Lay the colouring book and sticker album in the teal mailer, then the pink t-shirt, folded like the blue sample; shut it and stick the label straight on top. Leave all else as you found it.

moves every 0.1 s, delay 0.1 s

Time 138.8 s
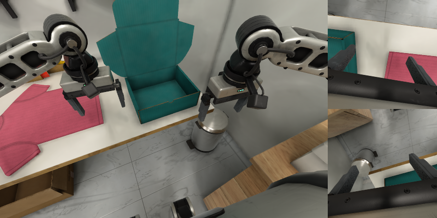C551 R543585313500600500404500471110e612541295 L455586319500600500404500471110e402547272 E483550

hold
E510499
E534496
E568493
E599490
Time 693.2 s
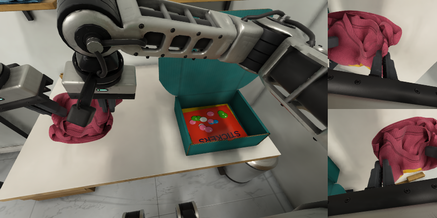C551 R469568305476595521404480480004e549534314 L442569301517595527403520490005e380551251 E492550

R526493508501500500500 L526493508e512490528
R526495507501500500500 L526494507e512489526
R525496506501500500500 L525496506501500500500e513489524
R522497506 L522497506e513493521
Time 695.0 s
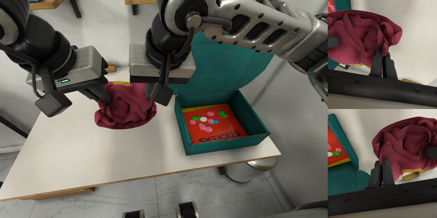C551 R494564311475594523404480480004e576534312 L467564308517594529403520491005e394542276 E492550

R523500505498500499500 L524500505e517491516
R526501506 L526501505498500500500
R527501506498500499500 L527501506
R528501506498500499500 L528501506498500500500
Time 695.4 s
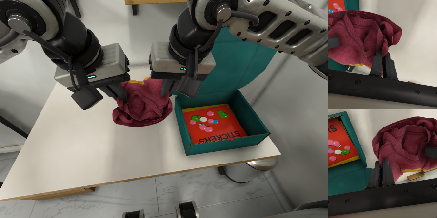C551 R504565314476595521404480480004e586535308 L477564310517595527403520490005e402539283 E492550

R528501506498500499500 L528501505
R528501506498500499500 L528501506498500500500
R528502506498500499500 L528501506498500500500
R528503506498500499500 L528502506498500500500
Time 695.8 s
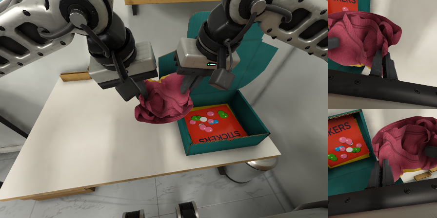C551 R517565316477596518404480481004e597536302 L490565312517596524403520489005e413538291 E492550

R528502506498500499500 L527502506498500500500
R528502506498501498500 L527502506498500499500
R527503506498501498500 L527503506498500499500
R527503506498500499500 L528503506498500500500
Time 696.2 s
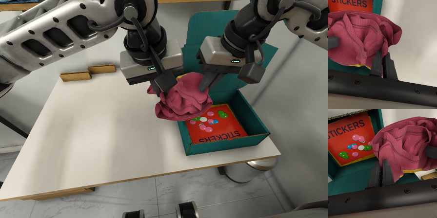C551 R529566319478596515404481482004e607537294 L502566315517596521403519488005e425537295 E492550

R528503505497500499500 L528503505498500500500
R528504505 L528503505498500500500
R527505506498500499500 L527504506498500500500
R527505506498500499500 L527505506498500500500
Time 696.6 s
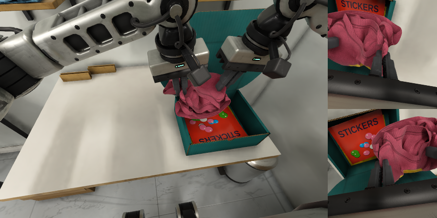C551 R543568322480597512403482483004e616537284 L516568318516597517403519488005e440535298 E492550

R527506506497500498500 L527506506497500500500
R526509506497500498500 L526508505497500500500
R525513506497501499500 L524512506497500500500
R521517505496500499500 L521517506496500499500
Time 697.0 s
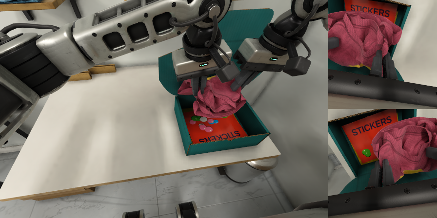C551 R553571324481598508403483483004e620537279 L526570320516598513402518487005e450535298 E492550

R516520505496500499500 L517521505496500499500
R511522504496500499500 L511523504496500499500
R507523502496500498500 L507522503497500499500
R503521502497500498500 L503521501497500500500e506513498
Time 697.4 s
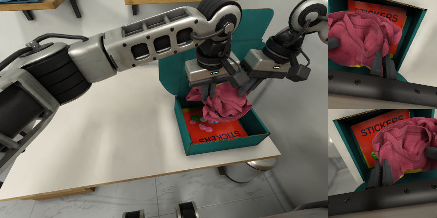C551 R561579326482598501403483484004e621538276 L534579323517598506403518486005e457539297 E492550

R501518501 L501518501498500501500e505511498
R500515500499500499500 L501514500499500501500e503508498
R500511500 L501511500499500500500
R500506500 L500507500
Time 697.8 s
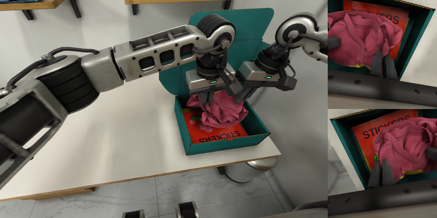C551 R562588327484599498402484485004e621540277 L535587323516599503402516485005e459543296 E492550

hold
hold
hold
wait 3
R500502501499500499500 L500502500
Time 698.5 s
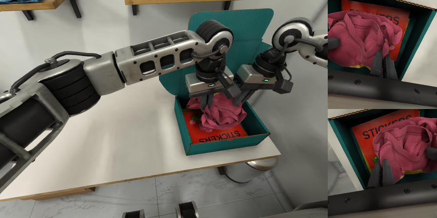C551 R562589327484599498402484485004e621541276 L535589323516599502402516485005e459544296 E492550

R501505501 L500505501499500500500
R501509501499500500500 L500509501
R500511501498500500500 L500511500498500500500
R500512501 L500513500
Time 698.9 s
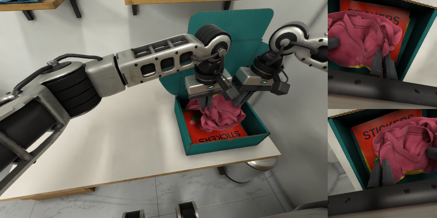C551 R562592327485599496402484485004e620542277 L535592323516599501402516485005e460545296 E492550

R500513500498500499500 L500514500498500500500
R501514499 L500513499
R501513498499500500500 L500513498499500500500
R501513496499501500500 L500513496499500500500
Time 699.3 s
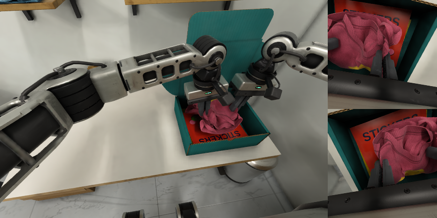C551 R562598327486599493402485485004e619543278 L535598323516599499402516484005e460548295 E492550

R501513495 L501513495
R501512494500500499500 L501512494500500501500
R501511493501499499500 L501511493
R501510493502500499500 L501511493501500501500
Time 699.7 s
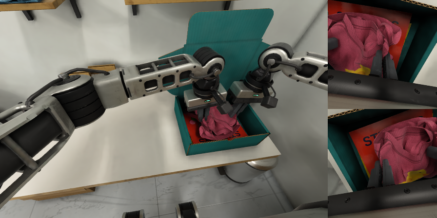C551 R563604325486599493402485486004e620545277 L536603321515599498402515484005e460551295 E492550

R501510492 L500511492502500501500
R502511491502500500500 L501510491502500501500
R502510492503500500500 L501510492502500501500
R502510494 L501510493502500500500
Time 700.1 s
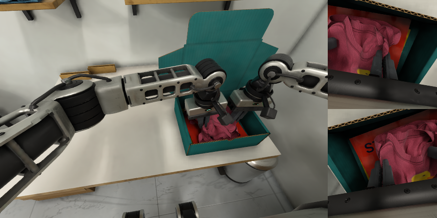C551 R563609321487599497402486486004e622544273 L536609317514599501402514485005e460554294 E492550

R501510496501500500500 L500510496
R501509498 L500509498
R501507499 L500507499
hold
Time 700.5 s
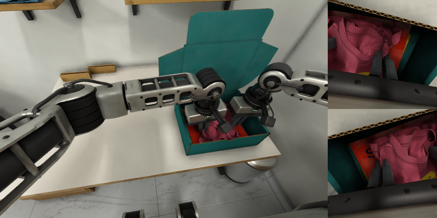C551 R564612320486599498402486485004e622545272 L536612315514599502402514485005e459556293 E492550

hold
hold
hold
R500501500500500500510 L499502500500500501505
R501502500500499500514 L498503500501500501513
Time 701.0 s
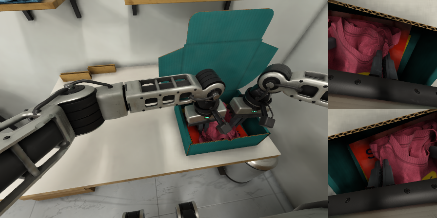C551 R564613320486599498402486485008e622545272 L536613315513599502402513485010e460556293 E492550

R503502500 L497502500
R504501501500500500508 L496501500500500500508
R504501501 L495502500
R504501501500500500506 L496503499500500500506
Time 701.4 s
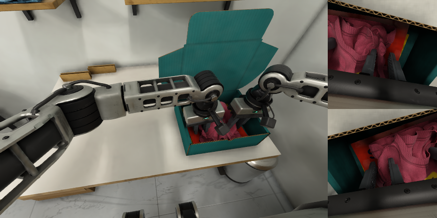C551 R565613320486599498402486485026e623545271 L534614315513599503402513485026e458556293 E492550

R504501501 L496503499
R504501500 L497502499
R502500500 L498502500
hold
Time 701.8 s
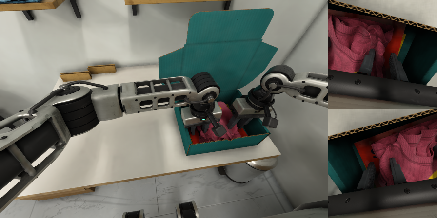C551 R567614320486599498402486485032e623545270 L533614315513599503402514485032e456557293 E492550

L499501500
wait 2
L500502500
L500503500
L500503500
L499503500
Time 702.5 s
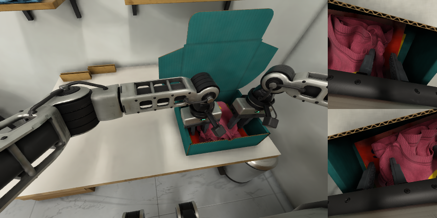C551 R567614320486599498402486485032e623544270 L533615315514599503402514485032e456557293 E492550

hold
L499503500
L499503501
L499503502
L499503503
L499503504
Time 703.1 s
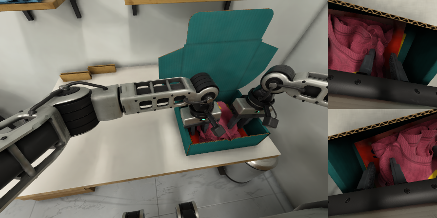C551 R567614320486599498402486485032e623544271 L533615315514599503402514485032e456557293 E492550

L498503505
L498503505
L498502505
L499502504
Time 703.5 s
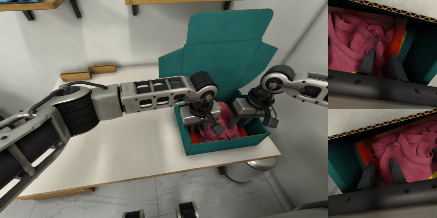C551 R567614320486599498402486485032e623545271 L533615317514599503402514485032e456557294 E492550

L499503503
hold
hold
R501497500 L499499502
R501492500500501500500 L499494501
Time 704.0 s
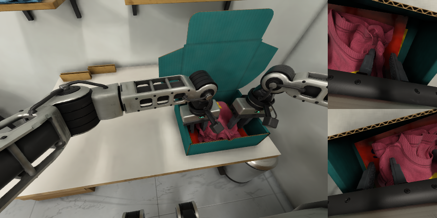C551 R567614320486599498402486485032e623544270 L533615317514599502402514485032e457556294 E492550

R501487500 L499489500
R502484500 L499486499499500500500
R502480500 L498484498
R502476500500500500497 L497485496500500501486
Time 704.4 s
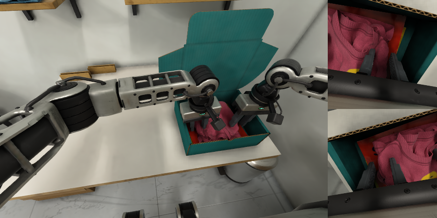C551 R568607320486599498402486486032e624542269 L532610317513599502402514485032e455554295 E492550

R502474500 L495488494500500503500
R503474500 L493492493499500505477
R503475499500500500495 L494498492
R504477499500500500491 L496504492500500501495
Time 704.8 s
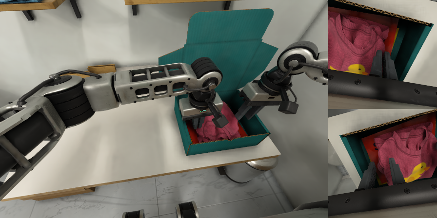C551 R569596320486599498402486486024e625539268 L529605314509600501402509485003e455552295 E492550

R503481500 L497509494
R502485500 L498511497
R502490500 L499512498
R502494500 L500511498
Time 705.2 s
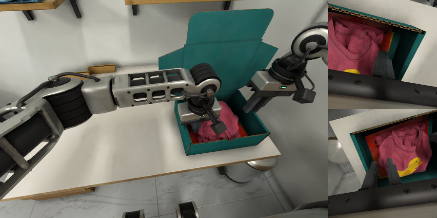C551 R570588320486599498402486486020e626538267 L528608312508600501402509485000e454553295 E492550

L500507499
hold
hold
hold
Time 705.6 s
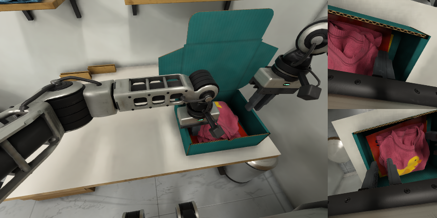C551 R570587320486599498402486486020e626537267 L528611312508600501402509485000e453555294 E492550

L501502496
L502505492
L502507492
L502508494
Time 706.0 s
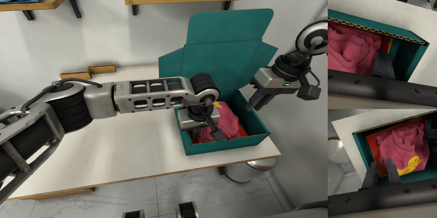C551 R570587320486599498402486486020e626537267 L529613310508600501402509485000e454555294 E492550

L501507496
L500505498
hold
hold
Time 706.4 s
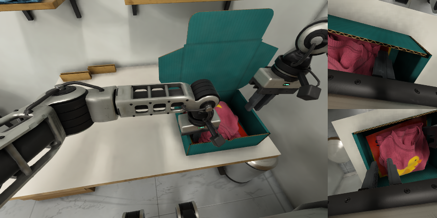C551 R570587320486599498402486486020e626537267 L529615308508600501402509485000e454557294 E492550

hold
L500501500
L500502500
L500503500
L500503500
R500500500
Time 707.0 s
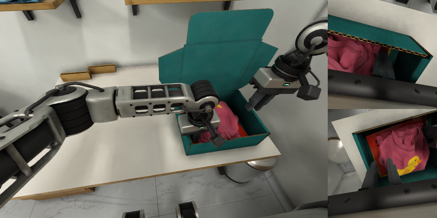C551 R570587320486599498402486486020e626537267 L529616308509600501402509485000e454557294 E492550

hold
L499502501
L499502502
L499502504
L499502505
L499502505
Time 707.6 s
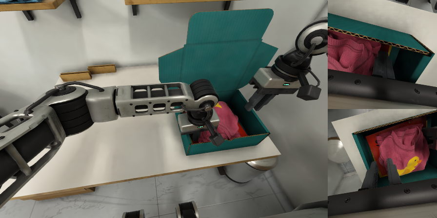C551 R570587320486599498402486486020e626537267 L529616309509600501402509485000e454557294 E492550

L499502505
L499503505
L499503504
hold
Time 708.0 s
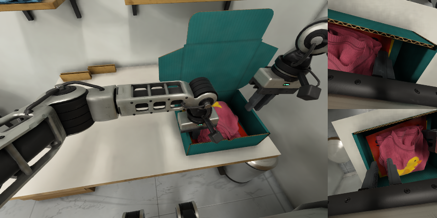C551 R570587320486599498402486486020e626537267 L529616311509600501402509485000e454557294 E492550

L499503503
hold
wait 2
L499502500
L499502499
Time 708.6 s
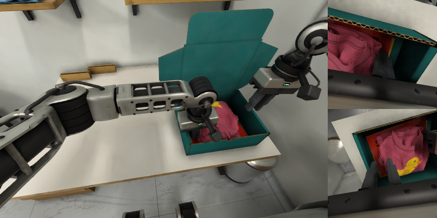C551 R570587320486599498402486486020e626537267 L529616311509600501402509485000e454557294 E492550

L499502498
L500502496
L500502495
L500502494
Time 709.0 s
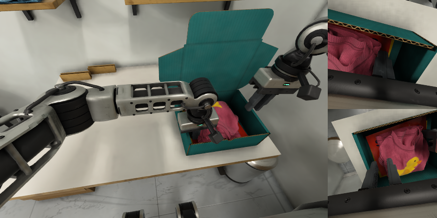C551 R570587320486599498402486486020e626537267 L529616310509600502402509485000e454557294 E492550

L500502495
L500502495
L500503496
hold
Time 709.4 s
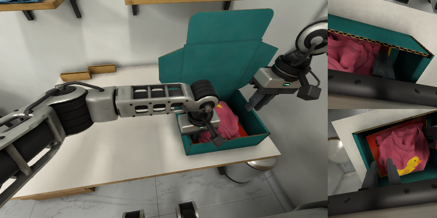C551 R570587320486599498402486486020e626537267 L529616308509600502402509485000e454557294 E492550

hold
L500500498499501502500
L499497497499501503500
L498497496499500503500
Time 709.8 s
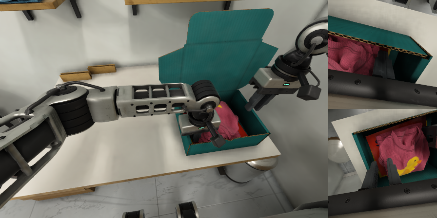C551 R570587320486599498402486486020e626537267 L529615308507600501401507485000e455556294 E492550

L496498496
L497501496500500501500
L498503496
L499503497
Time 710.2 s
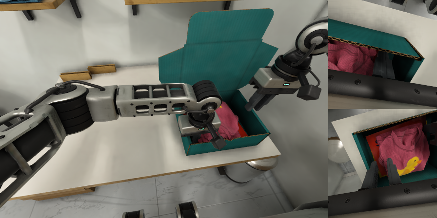C551 R570587320486599498402486486020e626537267 L528615306505600501401505485000e454556294 E492550

L499502500
L500502501
hold
hold
hold
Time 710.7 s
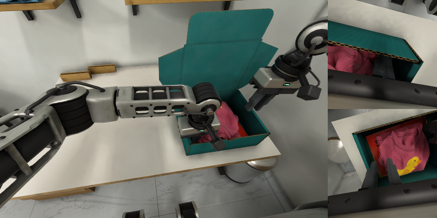C551 R570587320486599498402486486020e626537267 L528616306505600501401505485000e454557294 E492550

hold
L500502500
hold
L500503501
L500503502
L500502504
L500503506
L500502505
L499502505
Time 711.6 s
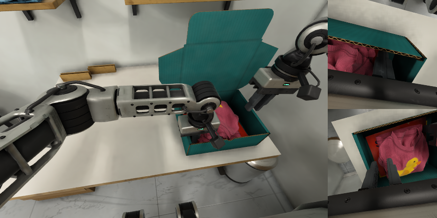C551 R570587320486599498402486486020e626537267 L528616307505600500401505485000e454557294 E492550

L499503506
L499503504
L499503503
hold
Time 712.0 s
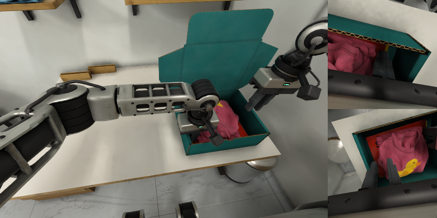C551 R570587320486599498402486486020e626537267 L528616309505600500401505485000e455556294 E492550

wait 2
R500498500e500494501 L499501502
R500493500e500489500 L499495502e500493500
R500485501e500484499 L500486501e501485500
R500478500e500480500 L500478500e501479500
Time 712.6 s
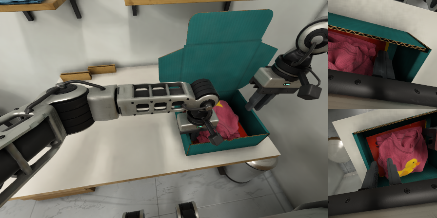C551 R570587320486599498402486486020e626535267 L527616309505600500401505485000e455555294 E492550

R500473500e500478500 L500474500e500476501
R500476500e500479500 L500475500e500477501
R500479500e500480500 L500478500e500479500
R500480500e500479500 L500480500e500480500
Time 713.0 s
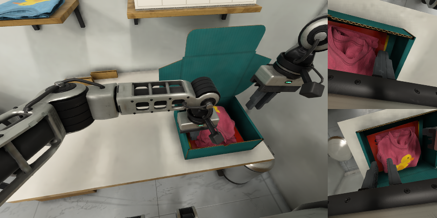C551 R570585320486599498402486486020e626536267 L528615309505600501401505485000e454555294 E492550

R500480500e500480500 L500481500e500481500
R500481500e500481499 L500481500e500481500
R500482500e500481499 L500482500e500481500
R500486500e500481499 L500486500e501483499
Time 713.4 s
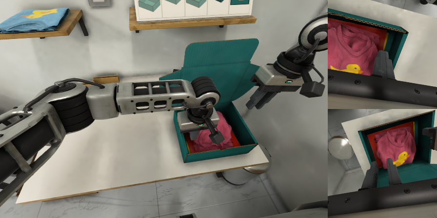C551 R570585320486599498402486486020e626536267 L527615309505600501401505485000e454555294 E492550

R500493500e500487499 Le501490499
L500499499
hold
hold
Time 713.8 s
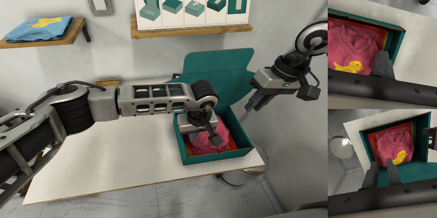C551 R570587320486599498402486486020e626536267 L527617309505600500401505485000e454556294 E492550

hold
R502498501499502501500 L499496501499498500500
R503497502499504501500 L498492502499495499510
R504496503498506500500 L497490502499493498506
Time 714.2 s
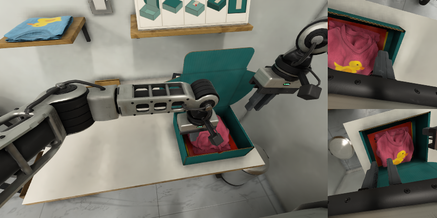C551 R570586320486599498402486487020e626536267 L527616309505600500401505484000e454556294 E492550

R505495503498508500500 L497488502498492498497
R506495504497509501500 L496485502498491498500
R508494505496511502500 L495484503498489498506
R508493506496512501500 L494482504497488497500
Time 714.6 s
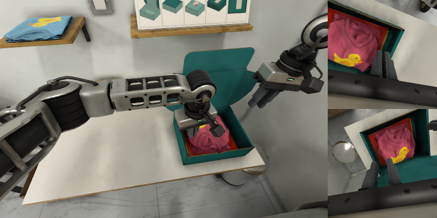C551 R573584321485599496401484499020e626536267 L526611310508600498404507472004e451555295 E492550

R508493507496513501500 L493481505497487497504
R508493507496513501500 L492481505497487497500
R508493508496513501500 L492482505497487497500
R508493508496513501500 L491483505497486497500
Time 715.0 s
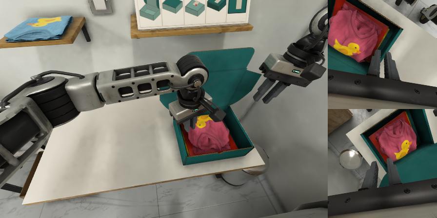C551 R576581324481598493403483519020e625536268 L523602312513599496412510453010e446553296 E492550

R508494508496513502503 L491483506497486497504
R508495508496513502500 L491483507497487497500
R508495509496513501500 L490483507497487498500
R508494509496514501500 L489484507497486498500
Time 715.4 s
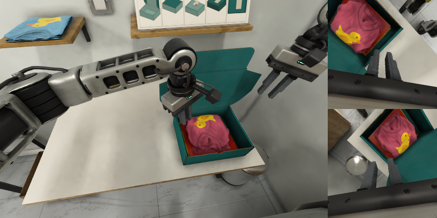C551 R580578328477597491411483542023e625536270 L518594315519598495426511434014e439550296 E492550

R509494509496514501500 L488484508497486497504
R509494509496513501500 L488484508497487497500
R508494509496513501500 L488484508497487497503
R509495510496513501500 L488485509497487497500e489500498
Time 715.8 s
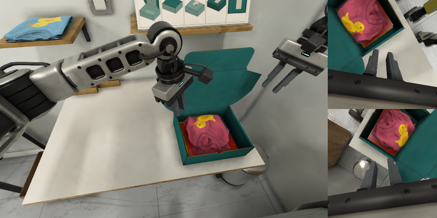C551 R584576332474596490420484558023e624536271 L514587318524597495440511421018e435549296 E492550

R509495510496513501500 L488486510498486497500
R509495510496513501500 L488488510498486497500
R508495511496513501500 L489488510497487497503
R508495512497513501500 L489488511497487497500
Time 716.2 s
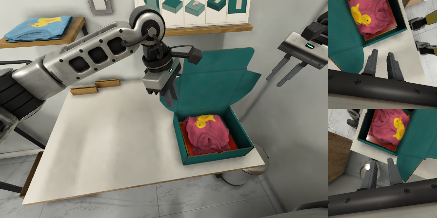C551 R588574336470595489434487574023e623536274 L508581322529596497459510409021e429549295 E492550

R507496512496513501500 L488488511497486497500
R507497513496513501500 L488488511497486498500
R506497514496513502500 L488488512497487498500
R505498514496514502500 L489490513497487497500
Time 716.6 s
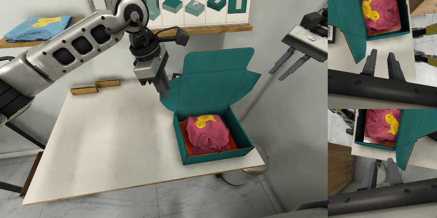C551 R591572342466594490451491587023e621536278 L503576327534594499479507402024e425547294 E492550

R504499515496513501500 L490492514497487497500
R503500517497512501500 L491494516498488497500
R501502518497511501500 L494497517498488497500
R500504518497510500500 L496500517498490498500
